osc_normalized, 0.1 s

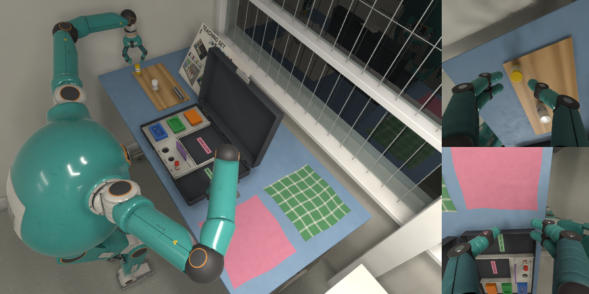R 385 -319 176, 1 0 -100, -100 0 -1, 50, tips 0 -34 145, 12 33 147, -12 33 147. L 472 602 95, 0 1 -100, 90 -43 0, 41, tips 0 30 145, 12 -29 147, -12 -28 146. Base. Camera 42 -706 1129, 38 47 -80, 83 -55 7

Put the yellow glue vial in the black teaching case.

[0.000, 0.000, 0.000, 0.000, 0.000, 0.000, 0.21, 0.000, 0.000, 0.000, 0.000, 0.000, 0.000, 0.000, 0.000, 0.000, 0.007, -0.001, -0.043, 0.000, 0.000, 0.000, 0.35, 0.000, 0.000, 0.000, 0.000, 0.000, 0.000, 0.000, 0.000, 0.000, 0.000, 0.000, 0.000]
